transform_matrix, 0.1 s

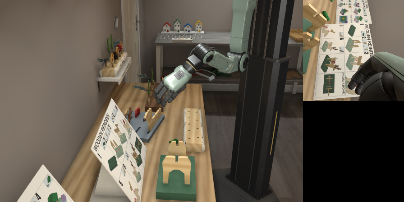R 557 47 257, 16 -46 -87, 96 26 4, 28, tips 19 32 149, 27 80 150, 6 80 150, -16 80 145. Base. Camera 1293 1110 834, -48 -78 -41, -85 53 -2
matrix: -0.213 0.964 0.159 0.557 0.847 0.264 -0.462 0.047 -0.488 0.036 -0.872 0.257; gripper: 0.028; thumb: 0.019 0.032 0.149; index: 0.027 0.080 0.150; middle: 0.006 0.080 0.150; ring: -0.016 0.080 0.145
base: 0.000 0.000 0.000

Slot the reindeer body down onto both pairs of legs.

matrix: -0.082 0.994 0.078 0.544 0.884 0.109 -0.455 0.000 -0.461 0.031 -0.887 0.264
